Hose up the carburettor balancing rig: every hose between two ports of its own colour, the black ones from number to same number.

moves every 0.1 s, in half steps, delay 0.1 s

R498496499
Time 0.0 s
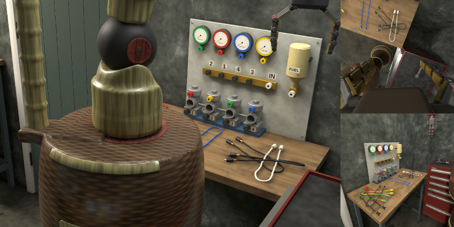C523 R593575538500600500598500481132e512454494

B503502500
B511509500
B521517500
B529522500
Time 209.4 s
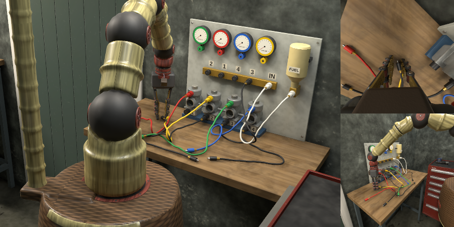C523 R500680671499600500599501510023e486551585

hold
hold
hold
hold
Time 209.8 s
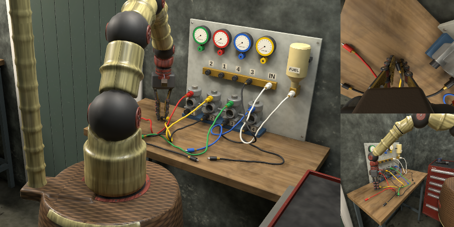C523 R500681670499600500599501510015e486551584

hold
hold
hold
hold
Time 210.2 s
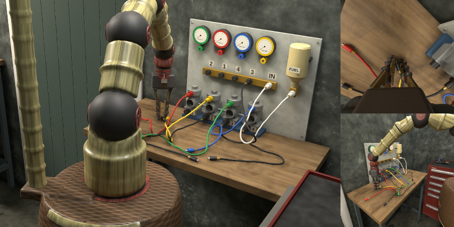C523 R500681670499600500599501510014e486551584

hold
R503478497500502500500
R507460494501508498500
R525452492500526494500
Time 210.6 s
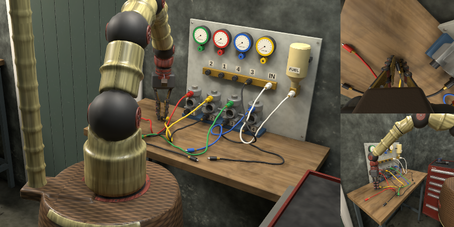C523 R500680670499600499599501510013e486551584

R541464483499548490500
R556480484496568486500
R560496483496576485500
R556510485494574485500
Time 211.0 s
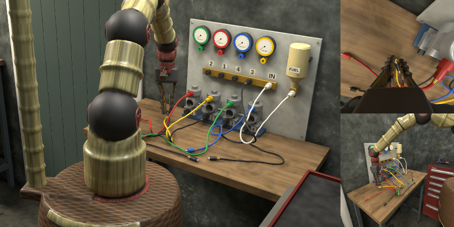C523 R507673668505600499598495481013e487546581

R548520486495566487500
R530528490496544491500
R515532494498520494511
R503520495
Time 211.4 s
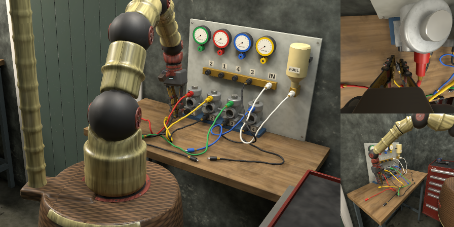C523 R516676666511599491581486443013e490552584

hold
R499494498502500499500
hold
hold
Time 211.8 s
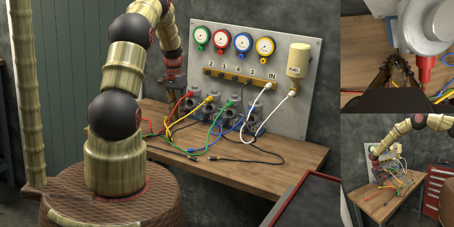C523 R516680665512599491578485439025e490553585

hold
R501498498
hold
hold
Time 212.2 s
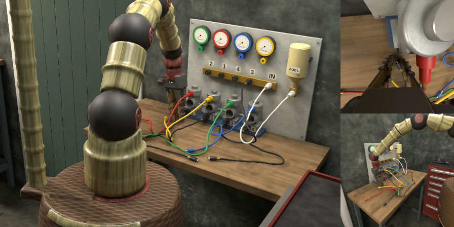C523 R516680665512599491578485439024e490553585

hold
hold
hold
hold
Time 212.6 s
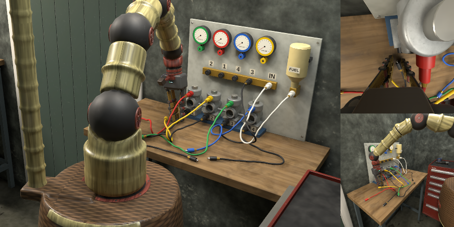C523 R516680665512599491578485439024e490553585

hold
hold
hold
hold
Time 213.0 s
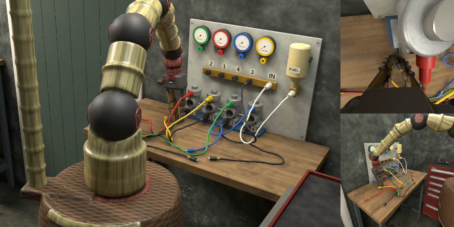C523 R516680665512599491578485439024e490553585

hold
hold
hold
hold
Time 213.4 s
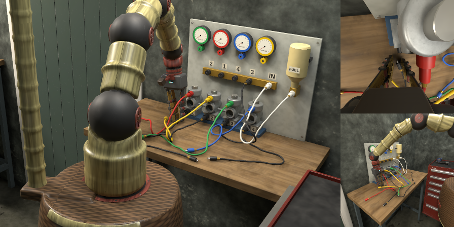C523 R516680665512599491578485439024e490553585

hold
hold
hold
hold
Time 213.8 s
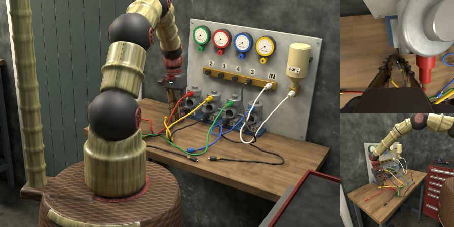C523 R516680665512599491578485439024e490553585

R500496494501486498503
R497496490503472497500
R495494487505462495500
R496494485507462494500
